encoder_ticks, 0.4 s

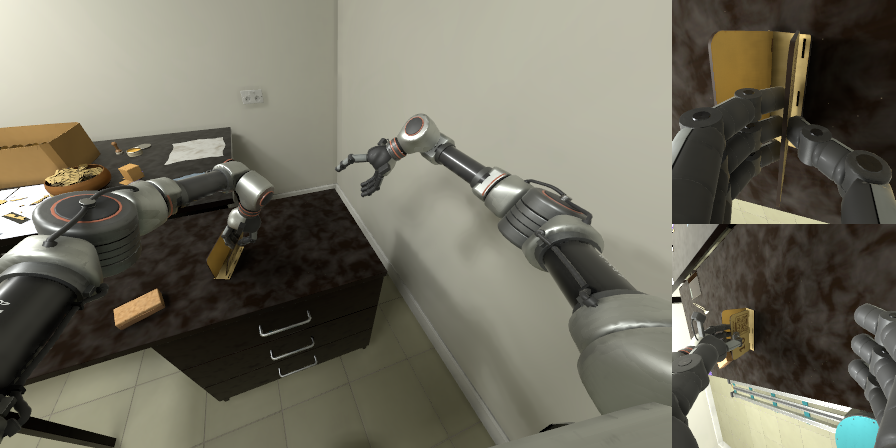R joints 77 34 -67 52 -70 66 -74, 771 -191 979, 31 66 -68, -1 -72 -70, 100, tips 0 -60 145, 23 58 147, 0 58 147, -23 58 147. L joints 89 8 -112 42 -102 84 -66, 728 201 814, 14 45 -88, -19 -86 -48, 0, tips 0 9 144, 23 -6 145, 0 -6 145, -23 -6 145. Torso joints 623. Base. Camera 133 -15 1361, 74 -14 -66, -18 -98 0
2921,2439,1288,2638,1246,2803,1208,100,0,-60,145,23,58,147,0,58,147,-23,58,147,3064,2140,778,2527,891,2999,1298,0,0,9,144,23,-6,145,0,-6,145,-23,-6,145,623,0,0,2048

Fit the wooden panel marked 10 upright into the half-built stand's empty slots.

2921,2439,1288,2638,1246,2803,1208,101,0,-60,145,23,59,147,0,58,147,-23,59,147,3059,2148,784,2532,897,2990,1297,0,0,-17,129,23,8,139,0,9,139,-23,8,139,623,0,0,2048
